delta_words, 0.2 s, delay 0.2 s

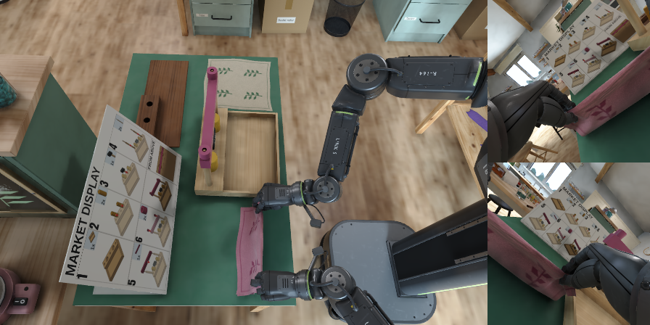R 74 807 288, -44 90 1, -90 -44 2, 0, tips 13 33 106, 22 40 105, 4 40 106, -9 36 47, -18 35 43. L 69 807 94, -44 90 1, 90 44 -2, 0, tips 12 -33 105, 22 -40 105, 6 -43 106, -8 -36 47, -18 -35 43. Base. Camera 1644, 4 88 47, 100 -4 0

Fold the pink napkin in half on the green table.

R right 47 down 48 tipright 3t501519493i496492497m500491495r500499500l501499501 L right 47 down 48 near 2 tipright 4t502483494i496508497m499509496r500501500l501501501 B500500500
